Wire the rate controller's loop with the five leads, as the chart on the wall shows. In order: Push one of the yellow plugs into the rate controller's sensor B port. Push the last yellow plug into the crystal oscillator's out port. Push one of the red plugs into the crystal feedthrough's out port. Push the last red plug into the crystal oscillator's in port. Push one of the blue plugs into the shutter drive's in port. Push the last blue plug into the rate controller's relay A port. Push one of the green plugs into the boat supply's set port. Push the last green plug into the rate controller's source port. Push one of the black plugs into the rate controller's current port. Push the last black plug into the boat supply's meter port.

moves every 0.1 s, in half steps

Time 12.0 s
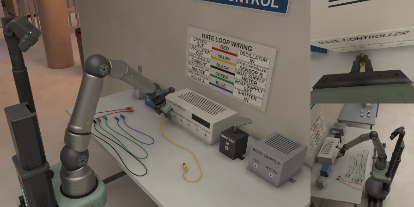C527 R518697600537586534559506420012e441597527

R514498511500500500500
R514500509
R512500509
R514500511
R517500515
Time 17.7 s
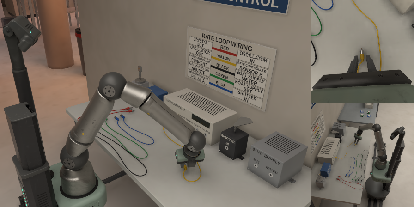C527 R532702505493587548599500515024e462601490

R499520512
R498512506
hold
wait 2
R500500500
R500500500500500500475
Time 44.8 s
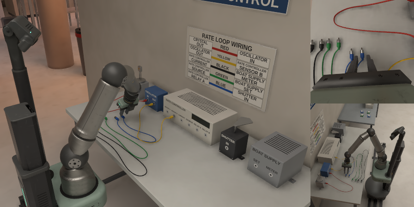C527 R453700617469587539579501561025e460602519

R489530512
R494520508
R496512506
hold
hold
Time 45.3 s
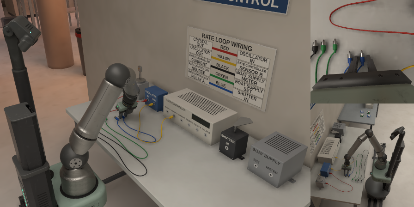C527 R451706620470587539579500561025e462604522

R500500500
hold
R500500500500500500475
hold
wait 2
R500498500
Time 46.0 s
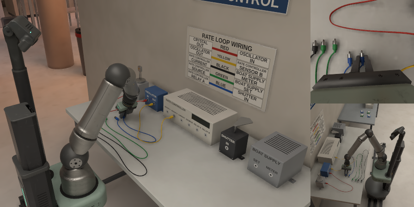C527 R451706620470587539579500561013e462604522

R500482500
R502462500500502500500
R506436496500504500500
R516416491500508498500
R535406481502516498500
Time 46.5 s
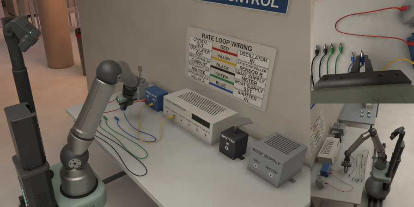C527 R453693619472587540581500558013e454599517

R557408470502528498500
R574420459502538496500
R584432452500542494500
R590444446500544494500
R594452442500546494500
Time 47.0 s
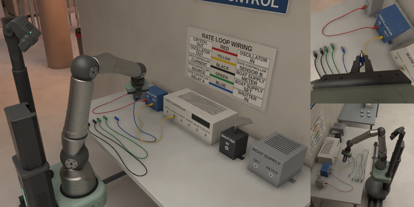C527 R476671605494588548597495522013e434591506

R595466434500544494500
R595480426500542494500
R593492420500540494500
R589502418498538494500
R587512416498536494500
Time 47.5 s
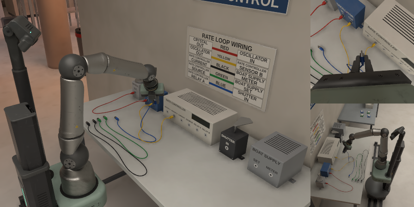C527 R502667584517587545598490483013e424589504

R584518414498534494500
R582524412498534496500
R580530413496532496500
R578532413496530496500
R576534413498530496500
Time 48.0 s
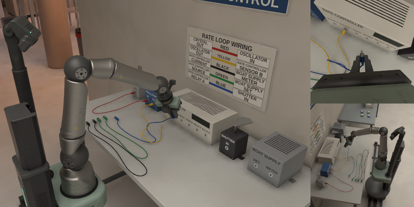C527 R524675560533587536588486454013e429590501

R576536413498530496500
R574538411496528496500
R574538411496528496500e549512476
R574536413498528498500
R576538413498528498500
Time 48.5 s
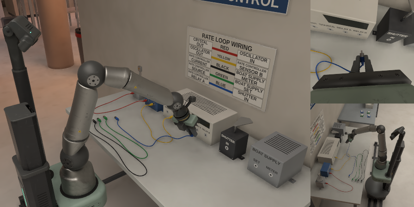C527 R546685535543587523572483433013e442593496

R577538419496528496500
R575538431496524496500
R574538447498518498500
R565534469498512500500
R552526488
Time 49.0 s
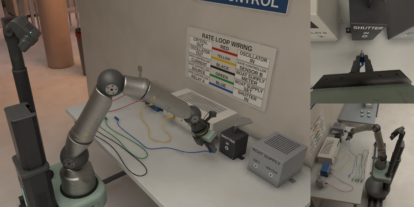C527 R565695521547587513559480422013e459600494

R532514499500502498500
R516506501
hold
hold
R500500500
hold
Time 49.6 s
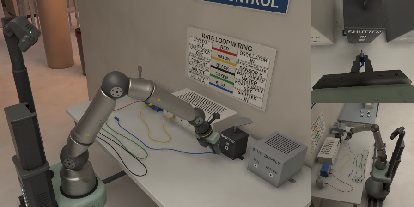C527 R569697521548587513558480421013e463602494

hold
R506500504
R512500507498500502500
R518500509
R522500511
R520500511500502500500
